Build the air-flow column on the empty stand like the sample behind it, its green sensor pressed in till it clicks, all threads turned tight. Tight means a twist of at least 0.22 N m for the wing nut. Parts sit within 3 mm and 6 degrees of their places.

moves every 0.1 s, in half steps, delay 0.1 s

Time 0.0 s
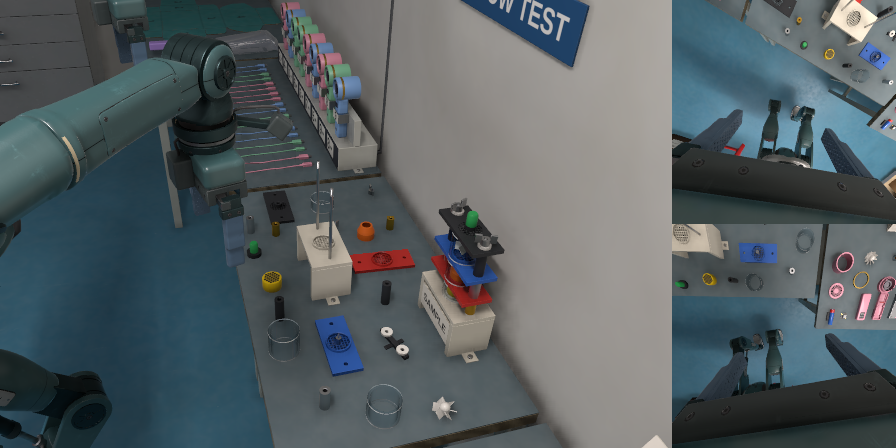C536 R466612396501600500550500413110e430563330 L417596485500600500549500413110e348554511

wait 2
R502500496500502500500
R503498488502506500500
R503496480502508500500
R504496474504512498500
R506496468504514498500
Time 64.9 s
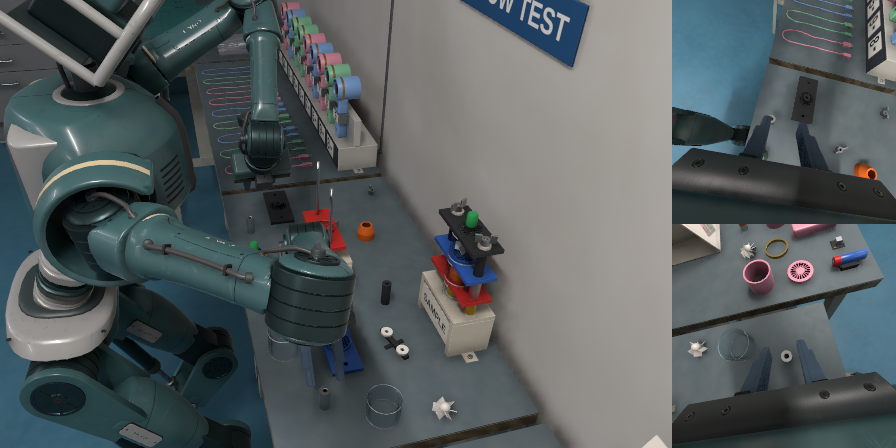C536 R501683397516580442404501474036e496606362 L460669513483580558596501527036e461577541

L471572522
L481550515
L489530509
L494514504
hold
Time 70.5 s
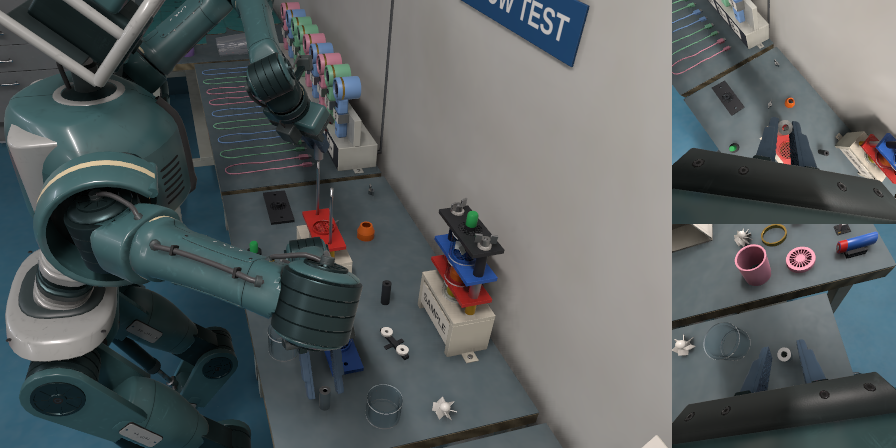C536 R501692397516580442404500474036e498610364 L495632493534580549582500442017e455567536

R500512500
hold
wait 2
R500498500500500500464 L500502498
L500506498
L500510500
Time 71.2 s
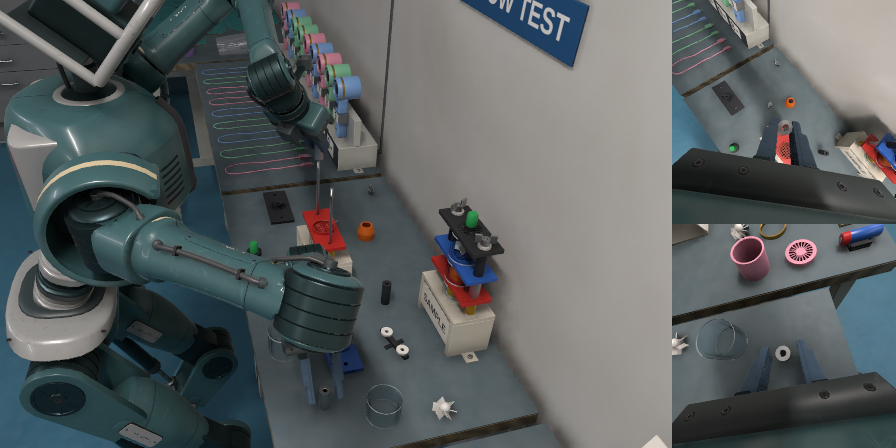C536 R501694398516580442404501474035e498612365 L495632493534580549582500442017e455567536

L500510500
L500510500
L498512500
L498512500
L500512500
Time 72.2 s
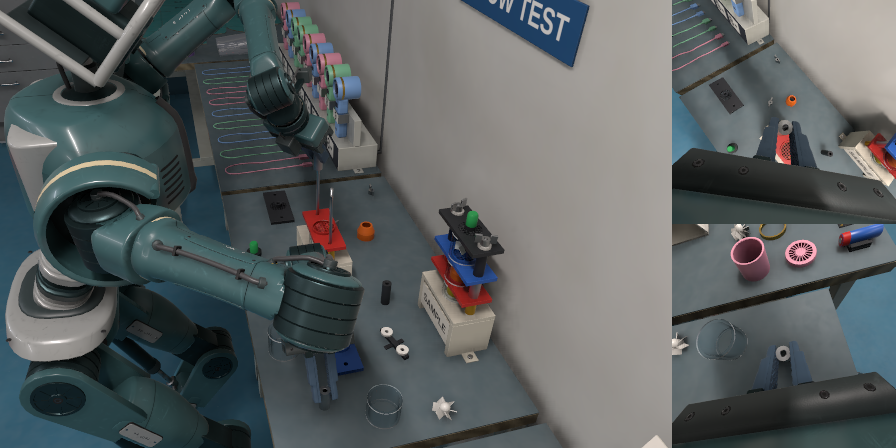C536 R501694398516580442404501474016e498612365 L494638493534580549582500443017e457569535

hold
hold
hold
L500518500
L500538500e511512491
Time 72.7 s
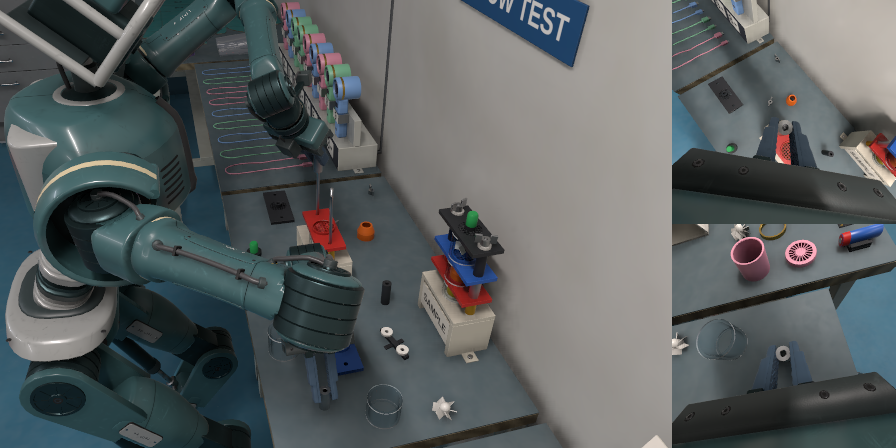C536 R501694398516580442404501474016e498612365 L494640493534580549582500442017e458570535

L500560500e519520487
L500574498e525532486
L500582500e529538486
L500576500
L500556500
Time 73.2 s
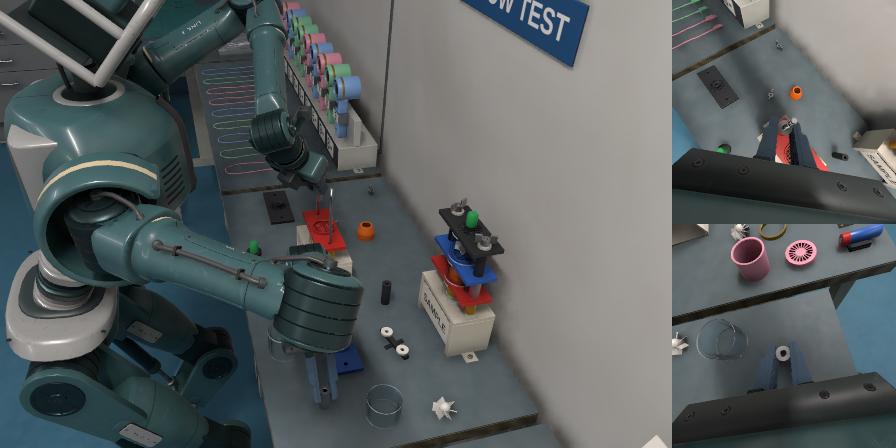C536 R501694398516580442404501474016e498612365 L494659493534580549582500443017e465578531

L500536500
L500518500
L500506500500500500511
hold
hold
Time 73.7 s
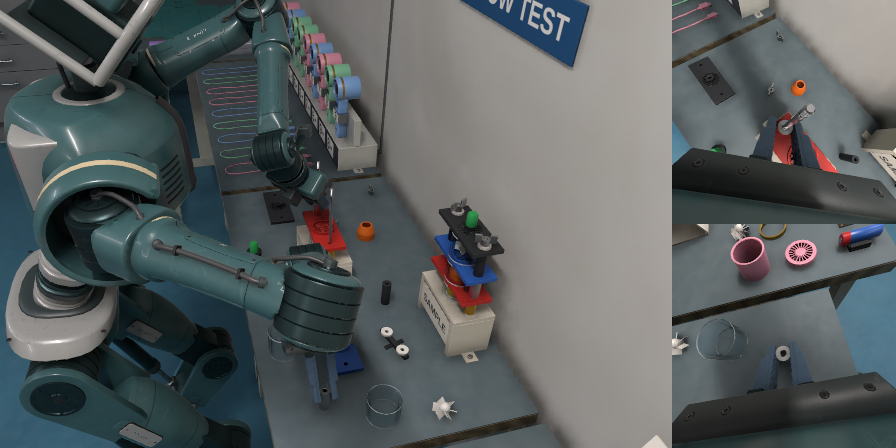C536 R501694398516580442404501474016e498612365 L494664493534580549582500442028e466581530

hold
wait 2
L496490494
L491478487500500500530
L485462477
L480446473
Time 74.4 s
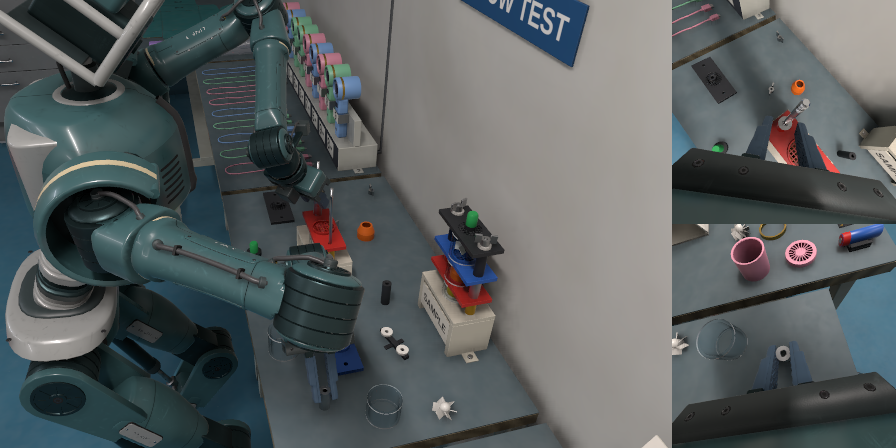C536 R501694398516580442404501474016e498612365 L493661491534580549582500443036e466580530

L487422481
L498406492
L506406506498498502500
R500498500 L517420517494498504500
R500482500 L536446534490498507500
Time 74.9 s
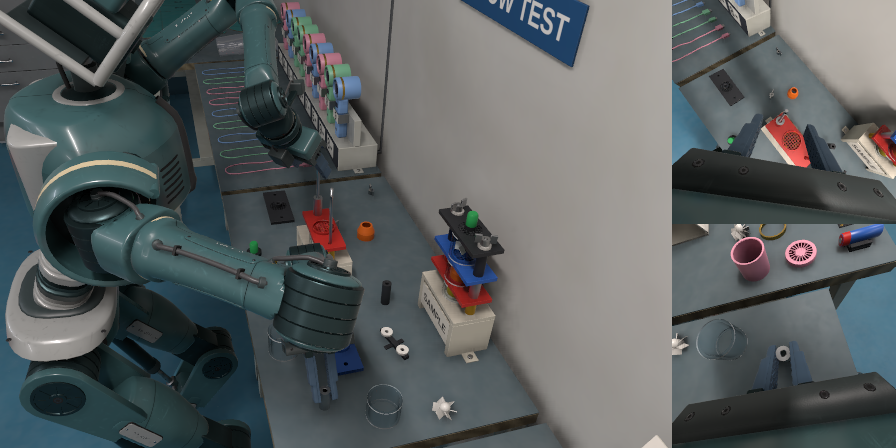C536 R501694397516580442404501474016e498612365 L493637489533582547582500443058e458569533

R500460506500498500500 L553474549487498511500
R502438530500488500500 L558506557483498513500
R503426556500476500500 L555532553481496513500e497536552
R504420570498470500500 L547560543479496513500
R504420572498468500500e516444557 L536582532479496511500
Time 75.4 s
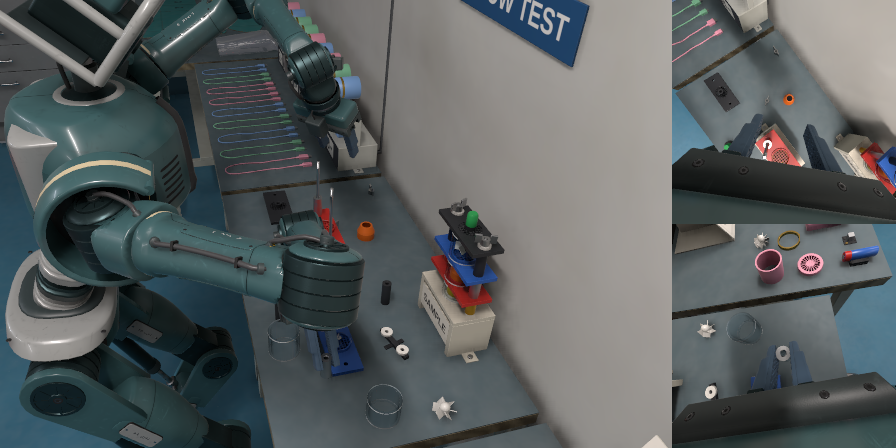C536 R502679406523580445407501462016e499606367 L506638501523591536584501445058e456575545

R503420574500468500500e508426562 L530594526481498511500
R503420574500468500500e498416562 L528596526481498511500
R503420574500470500500e488414559 L528596526479496511500
R505420574500470500500e481422553 L528596524479496511500
R503420574500468500500e473420548 L528594524479496511500
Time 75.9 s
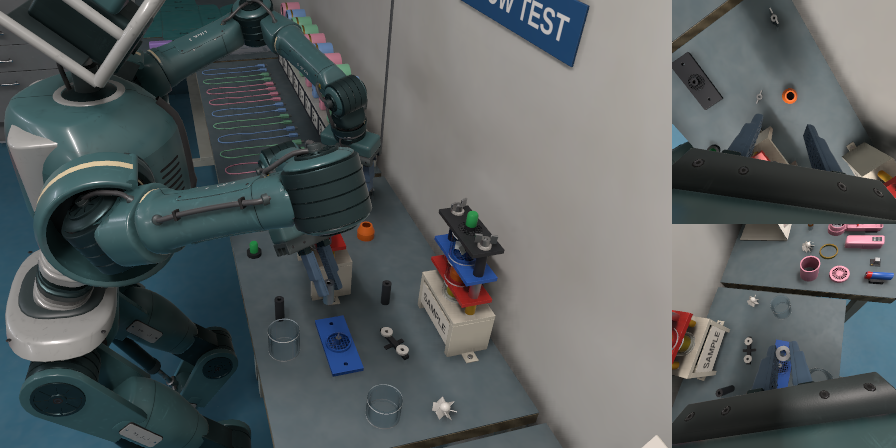C536 R502657426539580453423501437016e499586383 L514664508511598518585500448058e460591554

R503420574500468500500e471430542 L528594524479498511500
R503420576500468500500e474450534 L525584522483498511500
R503420576500468500500e480464529 L521570517485498509500
R503420574500468500500e480468527 L515548511488498505500
R503426576500470500500e482472531 L508528507494498502500
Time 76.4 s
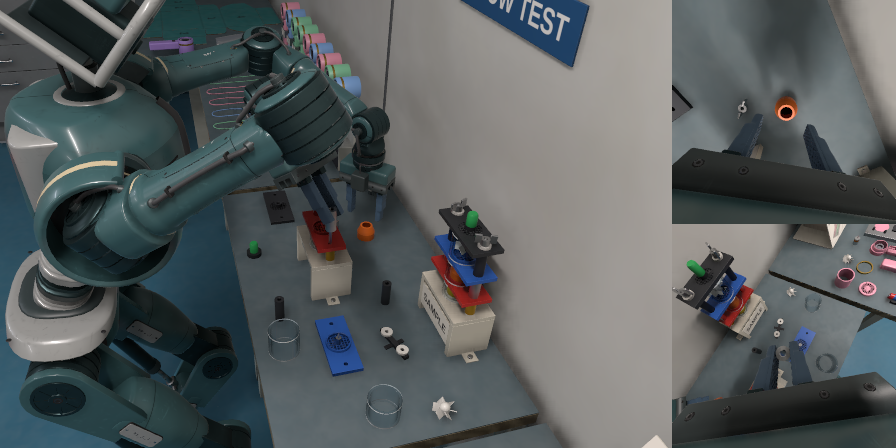C536 R503635446551580467445500416016e493570394 L520686514500600501586500450058e462608556

R501456580500478500500e491484549 L504512504
R501490582500486500500
R500512568 L500502500500500500500
R499520548
R499514524
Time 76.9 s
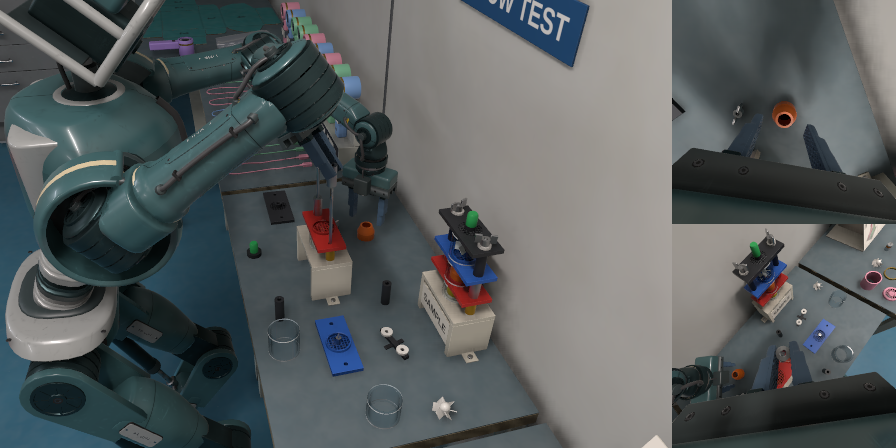C536 R503629466555580474458500409016e490567408 L521689514499600499587500450058e462611556

R500506508 L500498500
R502500500502498500500
R500500500
R500500500 L500502500
L500512500
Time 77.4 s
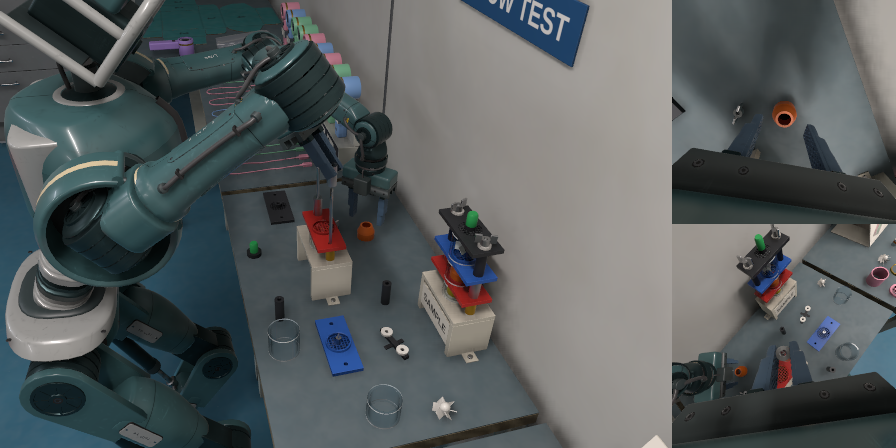C536 R503630468555580476459501409016e491568411 L521688514499600500587500450058e462611556

L500524500
L500538500
L500544500
L500536500
L500522500
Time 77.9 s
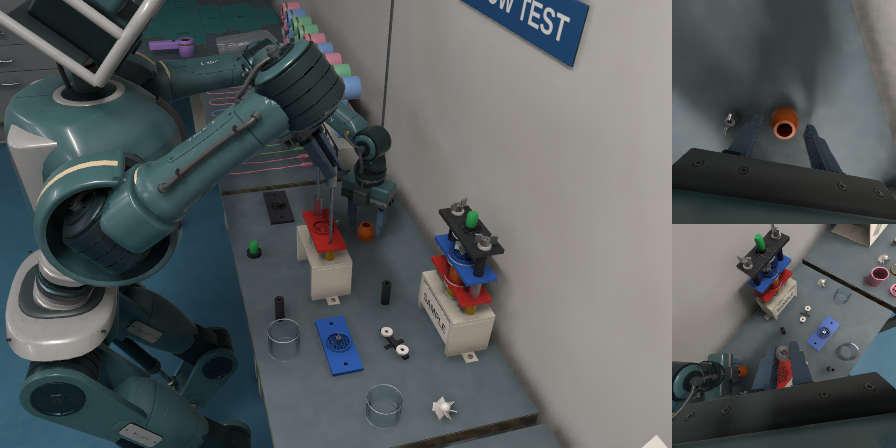C536 R503630468555580476459501409016e491568411 L521697514499600499587500450058e463615555

L500512500
hold
hold
hold
R500502500 L500498500500500500476
R500506500
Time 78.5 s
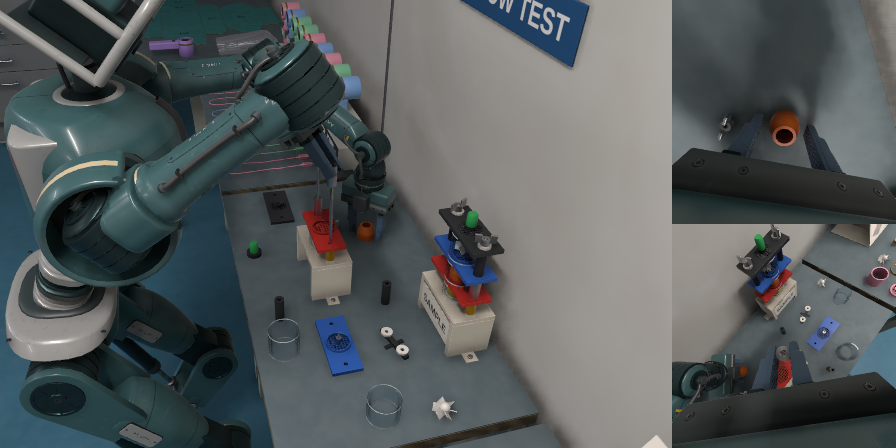C536 R503630468555580476459501409016e491568411 L521699514499600499587500450058e463617555

R500510500
R500510500
R500510500
R500510500
R500510500 L500500500500500500493
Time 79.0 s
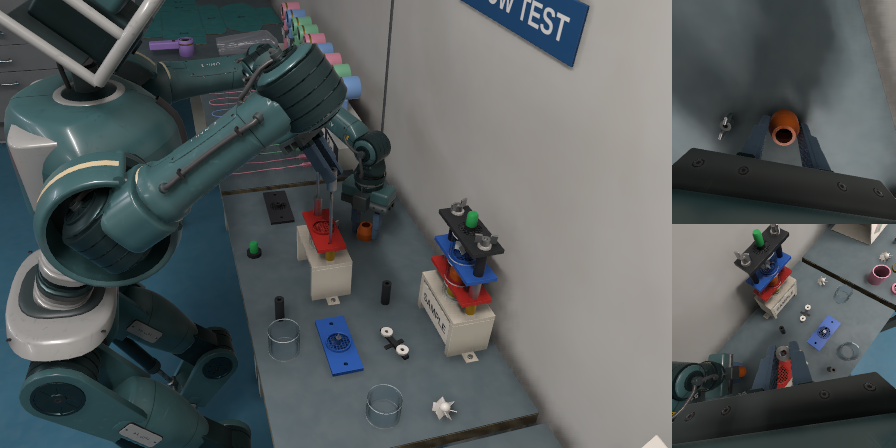C536 R503633468555580476459501409016e491569412 L521699514499600499587500450039e463617555

R500510500 L500500500500500500504
R500512500
R500512500
R500510500
R500510500
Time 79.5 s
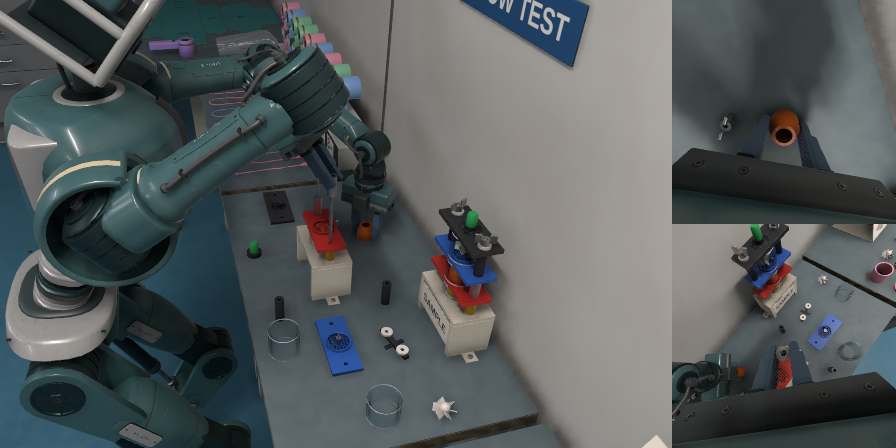C536 R503636468555580476459501409016e492570412 L521699514499600499587500450039e463617555

R500508500
hold
hold
hold
R500518500
R500538500
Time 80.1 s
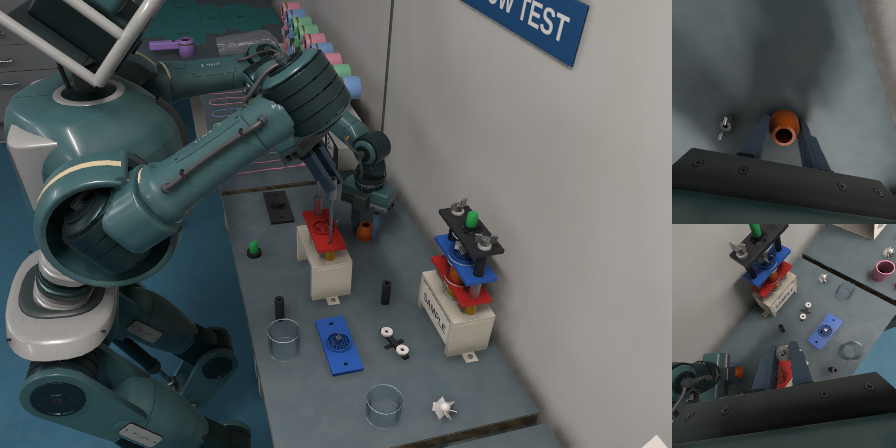C536 R503637468555580476459501409016e493571413 L521699514499600499587500450039e463617555

R500560500
R498576500
R498582500e514534527
R500576500
R500556500
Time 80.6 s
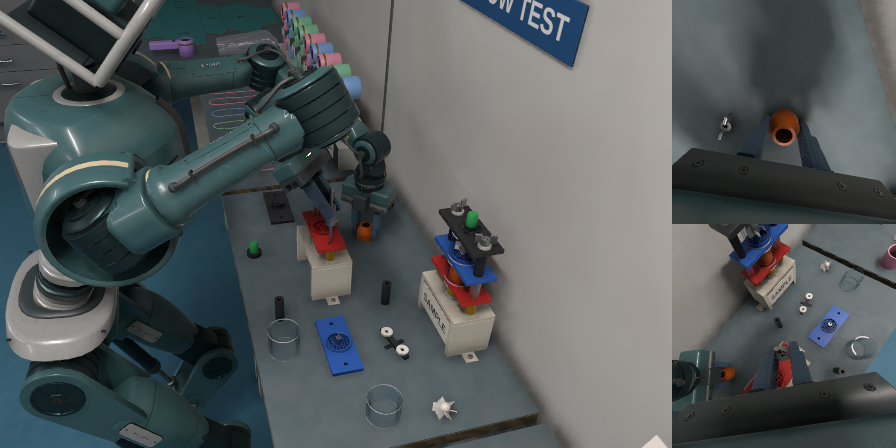C536 R503654468555580475459501409016e496578418 L521699514499600499587500450039e463617555

R500536500
R500518500
R500506500500500500511
hold
hold
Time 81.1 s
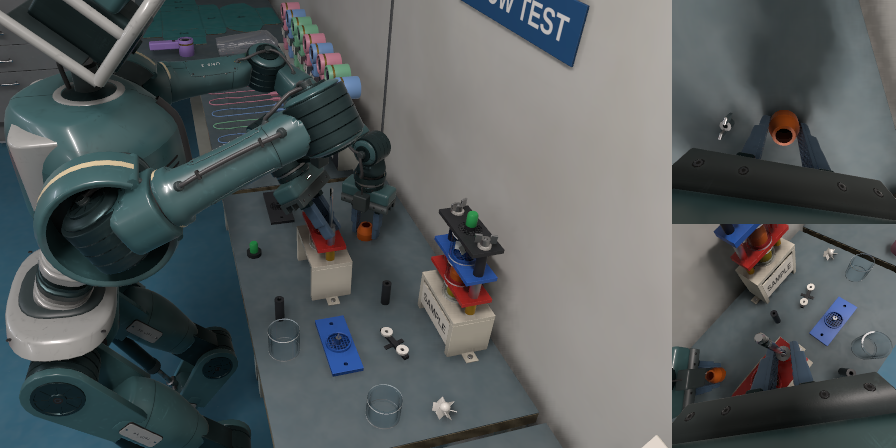C536 R503663468555580475459501409027e498583421 L521699514499600499587500450039e463617555

hold
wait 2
R492490502 L500480500
R484478507500500500540 L504458498
R469462510500500500540 L517432489
R454456507502502502540 L531416478
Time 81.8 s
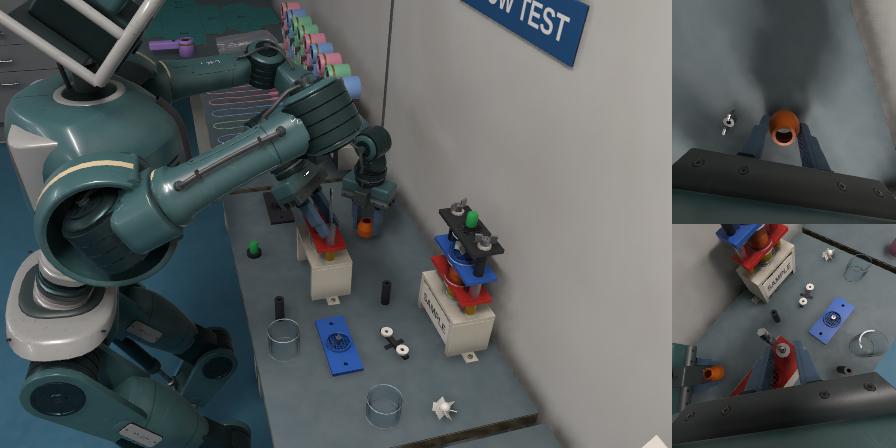C536 R501660469555580475459501409033e497582421 L521695514500600499587500450039e463615555

R431472488504502508532 L538406472
R418494467505502514500 L540406471
R441512450507502518500 L536410470
R476522437509504517500 L524418466
R515532425509504517500e524518398 L498432460500498500500
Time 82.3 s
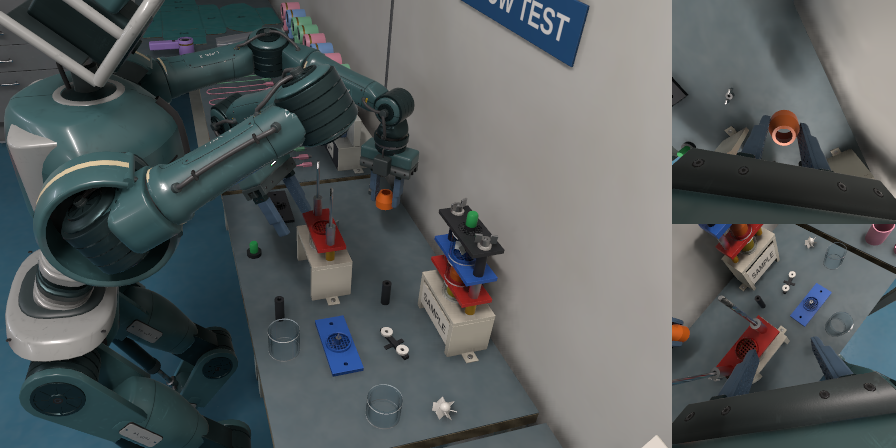C536 R485656462547586479457501410074e497579414 L531668507499600500587500450039e468603545

R541536419507502518500e520526375 L467446454500496500500e494460496
R551538417507502518500e511534361 L441462448500496500500e485460511
R553538417509502517500e497540358 L422474445500494500500
R553536417509502517500 L412478443500494502500
R553536417507504518500 L410480441500494502500
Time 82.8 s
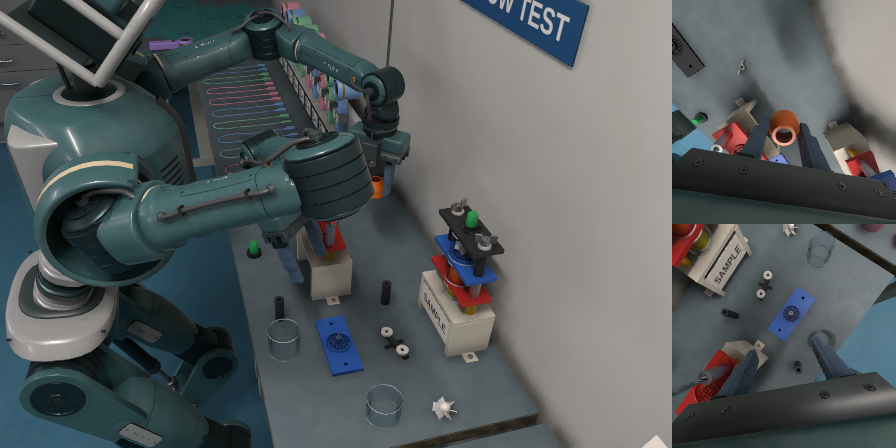C536 R496666440531594486455501411074e498588377 L518657493500600500589500454039e465593547

R553536417507504516500 L412482443498494502500
R553536417509502515500 L419490447498494500500
R553536417509502515500 L439520460
R553536417507502516500 L464552476500498502500
R555536418507502516500 L485560491
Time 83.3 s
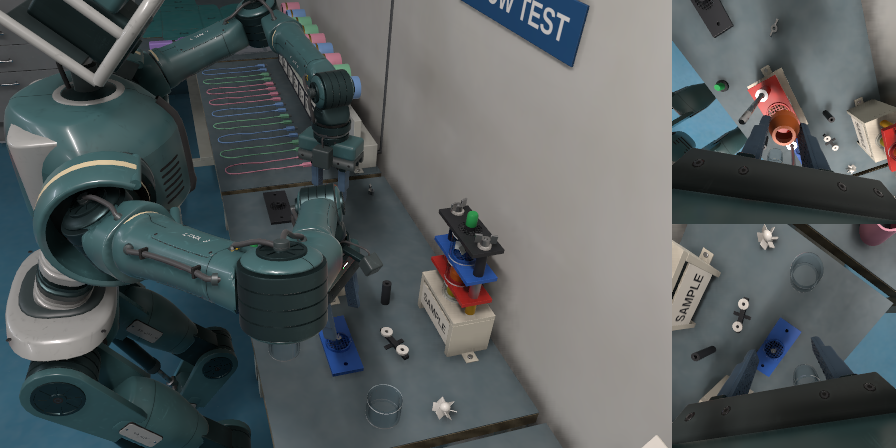C536 R509675419518598492453501412074e488599353 L499655481500600500590500457039e463590547

R553536421507502516500 L496548498
R546532427507502516500 L500528500e504506496
R540526437507502514500
R529518454504502508500
R518510473502502504500
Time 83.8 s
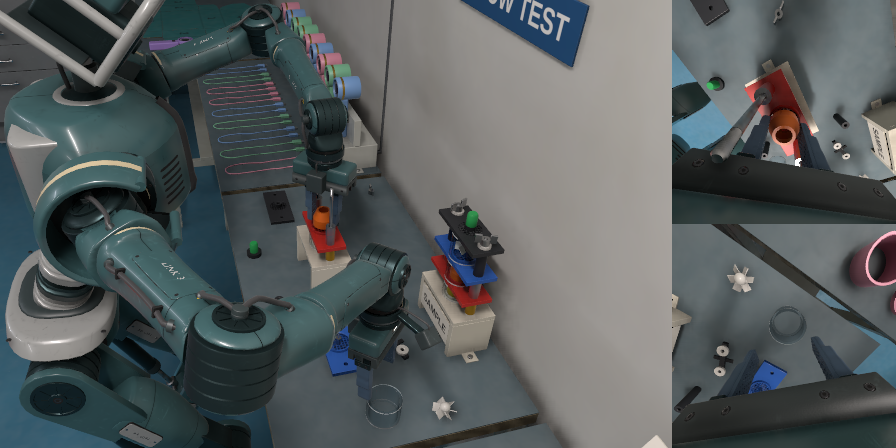C536 R522684399503600499451500413074e478607342 L497665479499600500591501458039e465594546

R507504490
hold
hold
hold
hold
R500506500
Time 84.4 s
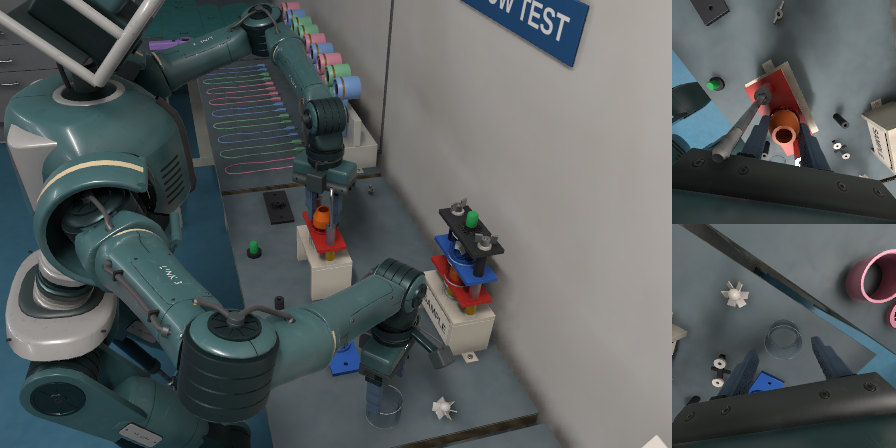C536 R525685395501600500450500413074e478608341 L497665479499600499591501458039e465594546

R500516500
R500528500
R502534500500498500500
R500530500
R500520500
